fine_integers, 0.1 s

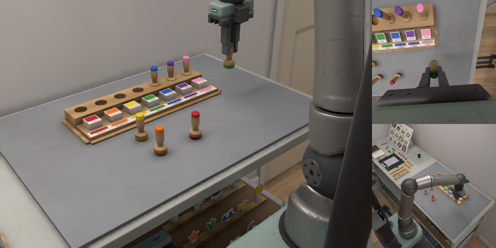R 452 -145 1015, 0 0 -100, 0 -100 0, 17. Camera -229 556 1371, 67 -54 -51, -64 -77 -1
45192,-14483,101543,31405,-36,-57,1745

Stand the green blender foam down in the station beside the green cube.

48564,-10304,101559,31426,-48,-7,848
